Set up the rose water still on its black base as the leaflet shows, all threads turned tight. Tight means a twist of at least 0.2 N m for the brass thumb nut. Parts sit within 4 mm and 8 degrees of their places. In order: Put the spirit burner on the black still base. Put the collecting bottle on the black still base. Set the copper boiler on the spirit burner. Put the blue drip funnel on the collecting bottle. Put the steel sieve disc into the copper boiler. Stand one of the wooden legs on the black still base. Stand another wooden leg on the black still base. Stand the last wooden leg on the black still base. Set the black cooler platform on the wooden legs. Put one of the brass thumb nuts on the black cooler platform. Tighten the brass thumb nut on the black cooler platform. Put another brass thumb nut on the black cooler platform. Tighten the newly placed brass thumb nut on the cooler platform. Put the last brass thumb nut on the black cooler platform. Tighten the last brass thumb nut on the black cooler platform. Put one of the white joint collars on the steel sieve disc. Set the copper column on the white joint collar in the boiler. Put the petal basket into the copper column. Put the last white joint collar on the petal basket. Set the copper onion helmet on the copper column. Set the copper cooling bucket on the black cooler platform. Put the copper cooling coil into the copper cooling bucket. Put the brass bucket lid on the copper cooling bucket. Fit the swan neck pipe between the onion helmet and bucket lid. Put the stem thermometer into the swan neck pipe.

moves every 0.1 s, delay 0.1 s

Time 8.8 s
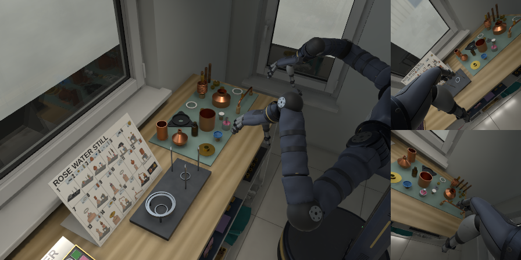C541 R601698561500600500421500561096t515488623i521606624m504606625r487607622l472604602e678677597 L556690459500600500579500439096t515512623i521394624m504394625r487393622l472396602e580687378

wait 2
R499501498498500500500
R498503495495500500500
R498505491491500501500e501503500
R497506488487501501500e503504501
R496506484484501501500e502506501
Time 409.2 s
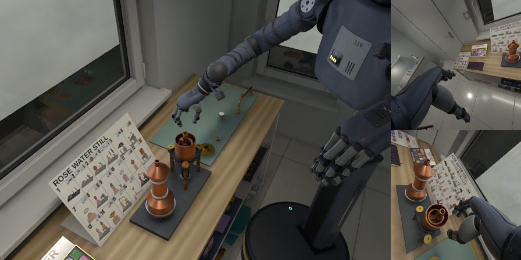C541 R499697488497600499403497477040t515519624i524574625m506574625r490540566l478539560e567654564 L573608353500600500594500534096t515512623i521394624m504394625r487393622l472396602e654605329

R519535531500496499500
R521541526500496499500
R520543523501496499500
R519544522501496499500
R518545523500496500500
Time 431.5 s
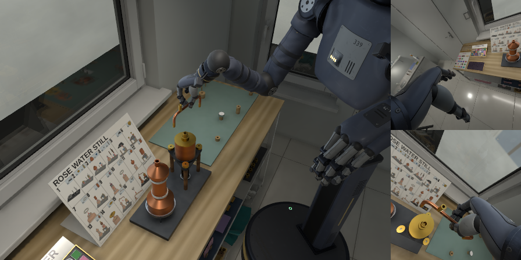C541 R496677482501600500411501547005t516536625i524556625m507556626r490543556l478542550e571672512 L573608353500600500594500534096t515512623i521394624m504394625r487393622l472396602e654605329

R481500449
R482500451
R483500453e481482472
R486500460e478482485
R489500473e480485494
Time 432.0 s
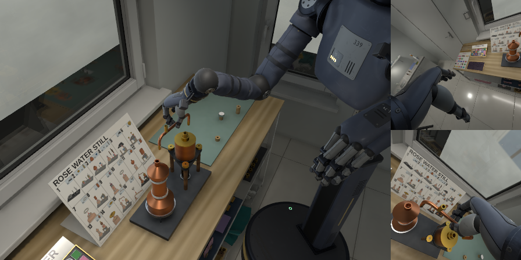C541 R486677456501600500411500546005t516536625i524556625m507556626r490543556l478542550e560663496 L573608352500600500594500534096t515512623i521394624m504394625r487393622l472396602e654605329

R494500486e488491499
R498500496
R500500500
hold
hold
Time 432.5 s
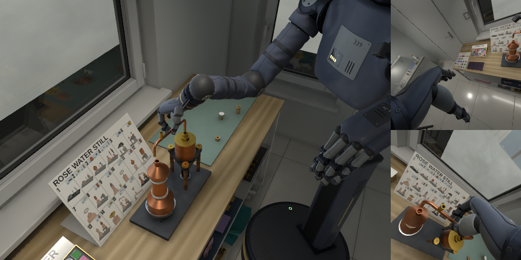C541 R484678452500600500411501546005t516536625i524556625m507556626r490543556l478542550e556661496 L573608353500600500594500534096t515512623i521394624m504394625r487393622l472396602e654605329

hold
R500501501501499500500
R500502501t500516495
R501502500501499499500
R501502500502499499500
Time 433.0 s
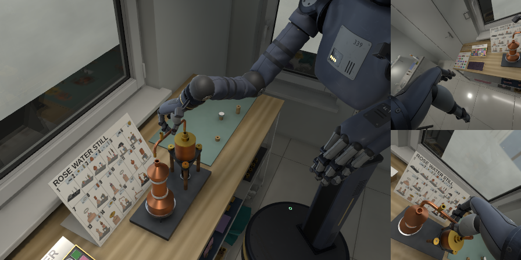C541 R484678452501600501411500545005t515536625i524556625m507556626r490543556l478542550e556661496 L573608353500600500594500534096t515512623i521394624m504394625r487393622l472396602e654605329

hold
R500502500501499499500
R500502500501499499500
R500502500502499499500
R501501500
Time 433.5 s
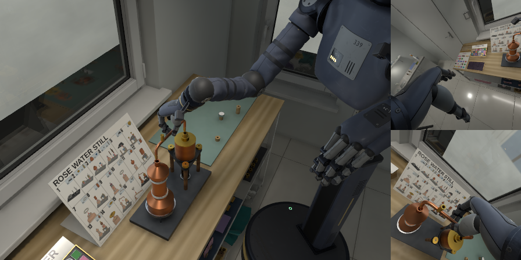C541 R485680452503600504410501544005t515536625i524556625m507556626r490543556l478542550e556660496 L573608353500600500594500534096t515512623i521394624m504394625r487393622l472396602e654605329

R501502500
R501503500501499500500
R500504500
R500504501
R500503501
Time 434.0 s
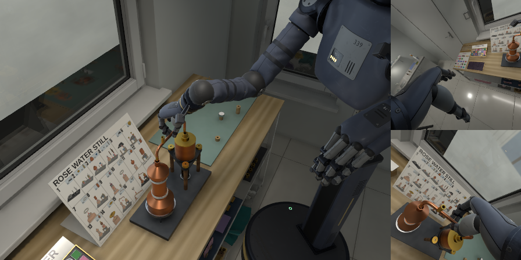C541 R485681452503600506410500543005t515536625i524556625m507556626r490543556l478542550e556661496 L573608353500600500594500534096t515512623i521394624m504394625r487393622l472396602e654605329

R500503500
R500503500
R501503500
R501504500
R500504500
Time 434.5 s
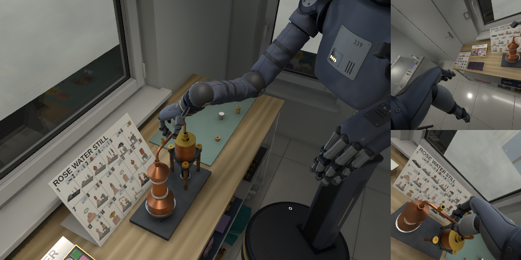C541 R485683452503600506410500543005t515536625i524556625m507556626r490543556l478542550e557661496 L573608353500600500594500534096t515512623i521394624m504394625r487393622l472396602e654605329

R500505500
R500505501
R500505501
R500506501
R500503500t501509497i499495499
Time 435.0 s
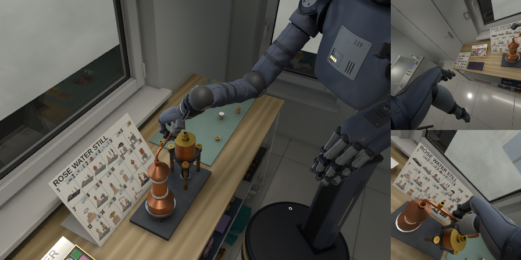C541 R485686452503600506410500543000t515544623i523553624m507552624r490543556l478542550e558662496 L573608353500600500594500534096t515512623i521394624m504394625r487393622l472396602e654605329

Rt501510496i499496499
Rm499495498
Ri499495498
hold
Rt501505498i500498499m500498499
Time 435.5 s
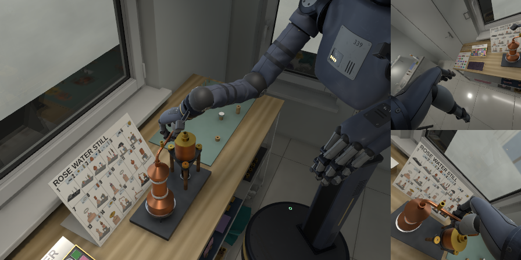C541 R485687452503600506410500543000t515544623i523553625m506551624r490543556l478542550e558662496 L573608353500600500594500534096t515512623i521394624m504394625r487393622l472396602e654605329

Rt501500500i500501500m501500500
Rt500499500i500502500m500502500
Rt500497500i500503500m500503500
Rt500496500i500504500m500504500
Rt499491500i500508500m500510500r500499502l500499501
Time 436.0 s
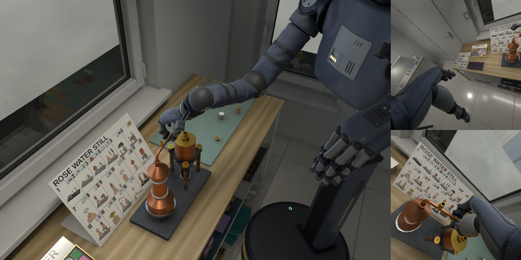C541 R485687452503600506410500543001t516540623i523557625m506555625r490543556l478542550e558662496 L573608353500600500594500534096t515512623i521394624m504394625r487393622l472396602e654605329

Rt499491501m500511500r500497503l501498505
R500500501t500492501i500505501r500499505l500499504
Rm500502501r500499503l501498504
Rr500500502l501499504
Rm500499500r500500502l501499504
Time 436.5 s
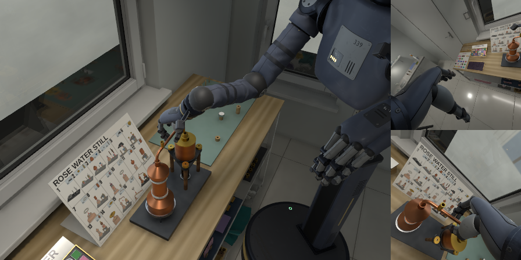C541 R485687452503600506410500543019t515530624i524564626m506565626r490541561l479539556e558662496 L573608353500600500594500534096t515512623i521394624m504394625r487393622l472396602e654605329

Rt500499500r500500502
Rr500500502
Rr500500502
R500498500r500500502l500500501
R500494500r500500502
R500493500
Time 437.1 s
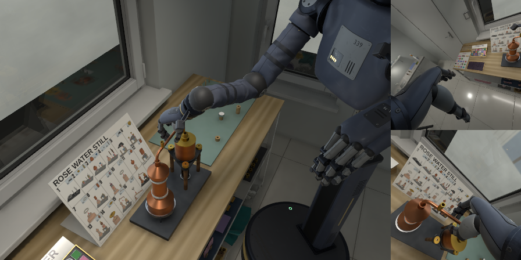C541 R485686452503600506410500543020t515530624i523564626m506564625r490541565l479539560e558662496 L573608353500600500594500534096t515512623i521394624m504394625r487393622l472396602e654605329

hold
hold
hold
R500500500499500500500
R500499501498500501500
R500499501498500501500
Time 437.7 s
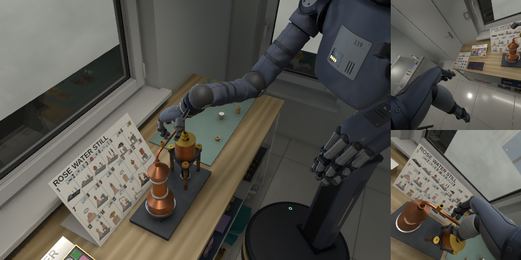C541 R485685452503600505410500543020t515530624i523564626m506564625r490541566l479539560e558662497 L573608353500600500594500534096t515512623i521394624m504394625r487393622l472396602e654605329

R499499501498500501500
R499500501497499501500
R500500501497499502500
hold
hold
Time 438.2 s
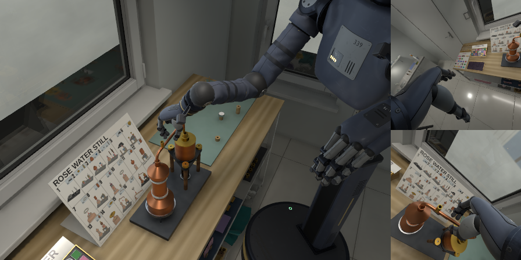C541 R485684452500600500409500542020t515530624i523564626m506564625r490541566l479539560e559663498 L573608353500600500594500534096t515512623i521394624m504394625r487393622l472396602e654605329

hold
Rt500504500i500495500m500496500
Ri500494500m500495500
Rt500504500i500494499m500495500
Rt500504500i500494499m500495500
Rt500504500i500495500m500495500
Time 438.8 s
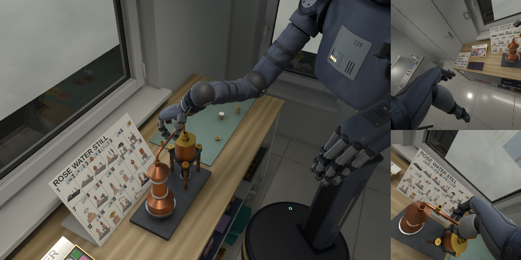C541 R485684452500600500409500542010t515534624i524558625m506559625r490541566l479539560e559663498 L573608353500600500594500534096t515512623i521394624m504394625r487393622l472396602e654605329

Rt499500500i500501500m500495500
Rt500503499i500499499m500499499
R500500500t501510497i499496498m500497498r500500499l500501498
Rt502517494i498492497m499494496r500500497l501500497
Rt502517494i498491497m499492496l501500497
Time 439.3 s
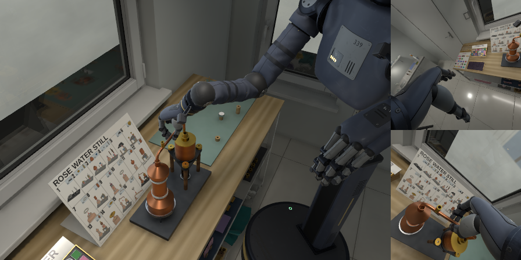C541 R485684452500600500409500542006t515535624i524557625m507557625r490541565l479539559e559663498 L573608353500600500594500534096t515512623i521394624m504394625r487393622l472396602e654605329

Rr500500497l501501497
Rr500500497l501500497
Rl500500498
R500499500500501500500t501516494r500500497l500500498
hold
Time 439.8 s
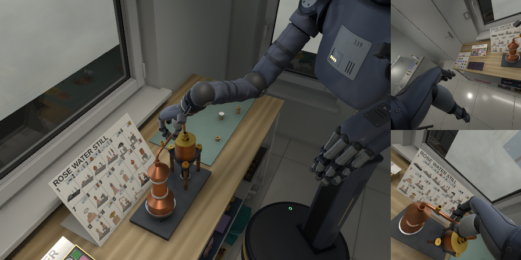C541 R485684452500600500409500542005t515536624i523556625m506556625r490541560l479539554e559663498 L573608353500600500594500534096t515512623i521394624m504394625r487393622l472396602e654605329

R500500500r500501497l500501498
R501500500500501500500
hold
R500500499500501500500r499501499l500501499
R500500499
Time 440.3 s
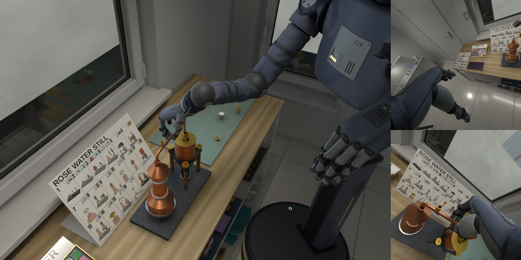C541 R485684452500600500410500544005t515536624i523556625m506556625r490541557l479540552e559663497 L573608353500600500594500534096t515512623i521394624m504394625r487393622l472396602e654605329

hold
R501499500500501500500
hold
R500500500500501500500
R500500500
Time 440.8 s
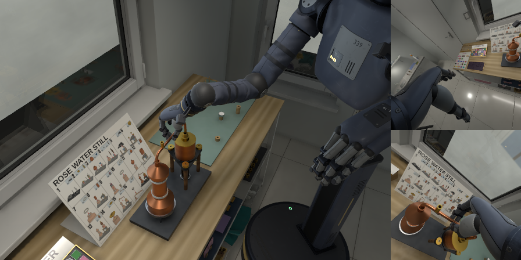C541 R485684452500600500411500545005t515536624i523556625m506556625r490542557l478541551e559663497 L573608353500600500594500534096t515512623i521394624m504394625r487393622l472396602e654605329

R500499499500501500500
hold
hold
hold
hold
R501499501499500500500
